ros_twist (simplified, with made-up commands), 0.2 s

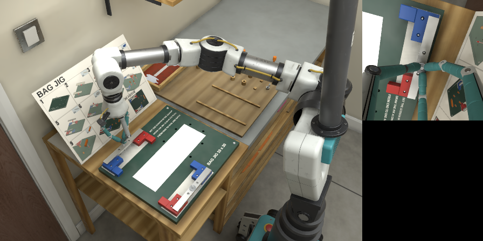R 645 164 78, 0 0 -100, 94 -34 0, 9, tips 0 -11 199, 8 5 198, -10 6 198. Base. Camera 56 705 1004, 36 -57 -73, -85 -53 -1

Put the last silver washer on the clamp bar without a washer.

twist: {linear: {x: -0.011, y: 0.005, z: -0.025}, angular: {x: 0.05, y: 0.03, z: 0.00}}
gripper: {position: 0.000}
thumb: {thumb_x: 0.000, thumb_y: 0.000, thumb_z: 0.000}
index: {index_x: 0.000, index_y: 0.000, index_z: 0.000}
middle: {middle_x: 0.000, middle_y: 0.000, middle_z: 0.000}
cmd_vel: {linear: {x: 0.000, y: 0.000}, angular: {z: 0.00}}
